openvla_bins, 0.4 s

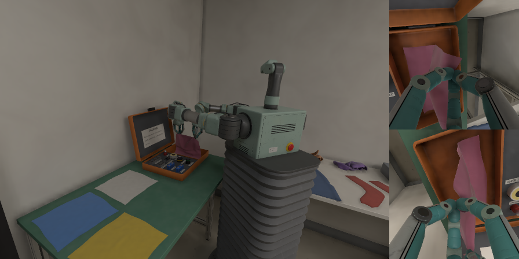R 12 54 1402, -15 92 36, -94 -2 -34, 0, tips 0 -5 148, 9 7 147, -6 4 148. L -123 18 1461, 2 80 60, 1 -60 80, 0, tips 0 4 147, 8 -3 148, -7 -4 149. Base. Camera 622, 4 -96 -28

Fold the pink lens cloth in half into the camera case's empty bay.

133 141 144 132 128 127 5 128 128 128 128 128 128 128 128 128 133 140 143 135 129 126 12 128 128 128 128 128 128 128 128 128 128 128 128
